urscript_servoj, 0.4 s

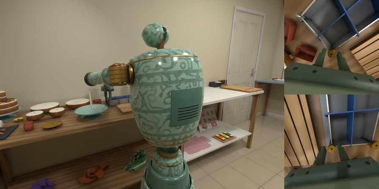R joints 78 0 -48 49 94 -130 -16, 620 -68 921, 0 2 -100, 99 14 0, 36. L joints 91 27 -82 62 117 -110 19, 619 216 924, 0 0 -100, -78 -62 0, 36. Torso joints 295. Base. Camera -572 416 1222, 89 -40 -22, -42 -91 -3
servoj([1.3696, -0.0022, -0.8435, 0.8469, 1.6355, -2.2617, -0.2753]) # right
rq_move(171) # right
servoj([1.5812, 0.4626, -1.4252, 1.0752, 2.0426, -1.9242, 0.3286]) # left
rq_move(171) # left
set_torso([0.295])
set_base([0.000, 0.000, 0.0000])

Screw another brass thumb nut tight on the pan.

servoj([1.3565, -0.0030, -0.8194, 0.8632, 1.6241, -2.2812, -1.1956]) # right
servoj([1.6389, 0.4701, -1.5428, 1.0798, 2.0942, -1.8441, 1.2162]) # left
